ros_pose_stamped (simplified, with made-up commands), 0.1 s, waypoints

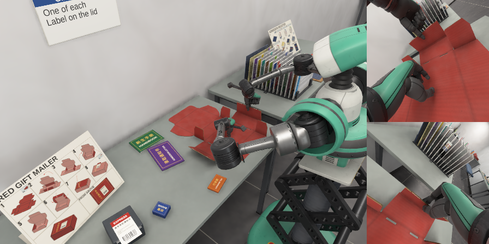R 490 -175 96, -1 0 -100, 12 -99 0, 0, tips 15 39 124, 17 52 126, 6 45 62, -10 42 56, -22 42 51. L 487 9 22, 9 -21 -97, -34 91 -23, 14, tips 15 -27 123, 15 -68 126, 6 -43 74, -10 -40 66, -22 -39 59. Base. Camera -134 970 930, 58 -56 -59, -72 -69 -6
right_pose: {position: {x: 0.4905, y: -0.1754, z: 0.0960}, orientation: {x: 0.998, y: 0.060, z: -0.005, w: 0.001}}
right_gripper: {position: 0.0000}
right_thumb: {thumb_x: 0.0154, thumb_y: 0.0391, thumb_z: 0.1243}
right_index: {index_x: 0.0169, index_y: 0.0517, index_z: 0.1257}
right_middle: {middle_x: 0.0062, middle_y: 0.0447, middle_z: 0.0624}
right_ring: {ring_x: -0.0104, ring_y: 0.0419, ring_z: 0.0561}
right_little: {little_x: -0.0220, little_y: 0.0421, little_z: 0.0513}
left_pose: {position: {x: 0.4871, y: 0.0094, z: 0.0216}, orientation: {x: -0.179, y: 0.977, z: -0.114, w: 0.027}}
left_gripper: {position: 0.0139}
left_thumb: {thumb_x: 0.0151, thumb_y: -0.0269, thumb_z: 0.1233}
left_index: {index_x: 0.0149, index_y: -0.0683, index_z: 0.1258}
left_middle: {middle_x: 0.0062, middle_y: -0.0433, middle_z: 0.0742}
left_ring: {ring_x: -0.0097, ring_y: -0.0401, ring_z: 0.0656}
left_little: {little_x: -0.0216, little_y: -0.0390, little_z: 0.0594}
base: {forward: 0.0000, left: 0.0000, turn_left: 0.000}

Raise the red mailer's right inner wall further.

right_pose: {position: {x: 0.4914, y: -0.1330, z: 0.1310}, orientation: {x: 0.998, y: 0.060, z: -0.008, w: 0.000}}
right_thumb: {thumb_x: 0.0170, thumb_y: 0.0606, thumb_z: 0.1154}
right_index: {index_x: 0.0204, index_y: 0.0302, index_z: 0.1158}
right_middle: {middle_x: 0.0062, middle_y: 0.0447, middle_z: 0.0623}
right_ring: {ring_x: -0.0102, ring_y: 0.0418, ring_z: 0.0563}
right_little: {little_x: -0.0215, little_y: 0.0418, little_z: 0.0514}
left_pose: {position: {x: 0.4858, y: 0.0099, z: 0.0037}, orientation: {x: -0.178, y: 0.977, z: -0.116, w: 0.024}}
left_gripper: {position: 0.0250}
left_thumb: {thumb_x: 0.0114, thumb_y: -0.0162, thumb_z: 0.1263}
left_index: {index_x: 0.0148, index_y: -0.0678, index_z: 0.1258}
left_middle: {middle_x: 0.0061, middle_y: -0.0434, middle_z: 0.0739}
left_little: {little_x: -0.0214, little_y: -0.0390, little_z: 0.0596}
base: {forward: 0.0000, left: -0.0001, turn_left: 0.000}
